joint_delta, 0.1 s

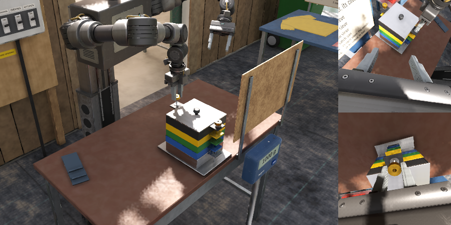R joints 106 7 -108 112 -70 9 24, 437 -53 250, 1 0 -100, 16 99 0, 29. L joints 108 62 -95 122 -49 19 89, 488 210 399, 20 -67 -71, -96 -28 0, 71. Torso joints 828. Base. Camera 1167 -1180 1049, -47 69 -55, 82 57 1

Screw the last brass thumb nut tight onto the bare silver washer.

R497499498498501497499494 L500500500500500500499500 B500500500
